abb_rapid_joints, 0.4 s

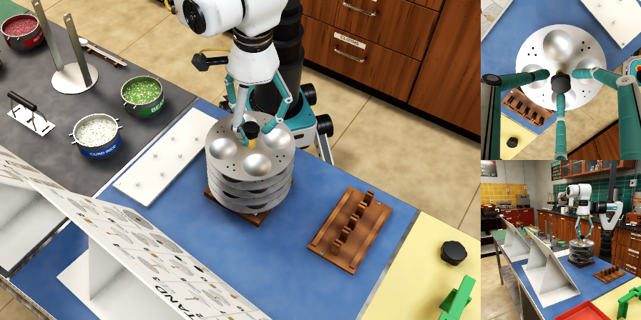R joints 113 46 -97 67 -81 100 60, 642 -301 188, 0 0 -100, -78 62 0, 40, tips 0 -27 199, 23 13 199, -23 13 199. Torso joints 286. Base. Camera 1222 -485 879, -59 17 -79, 28 96 0
MoveAbsJ [112.8,45.6,-96.8,67.1,-81.3,100.2,59.9], vmax, fine, tool0;
g_MoveTo 40.2;
Set_thumb [0.0,-26.7,199.4];
Set_index [23.0,13.3,199.1];
Set_middle [-22.7,13.1,199.5];
Set_torso [286.2];
Set_base [0.0,0.0,0.0];

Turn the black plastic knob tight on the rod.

MoveAbsJ [112.4,45.5,-95.9,66.9,-81.7,100.7,3.7], vmax, fine, tool0;
g_MoveTo 40.4;
Set_thumb [0.0,-26.8,199.4];
Set_index [23.1,13.4,199.1];
Set_middle [-22.9,12.7,199.4];
Set_base [0.1,-0.1,0.0];
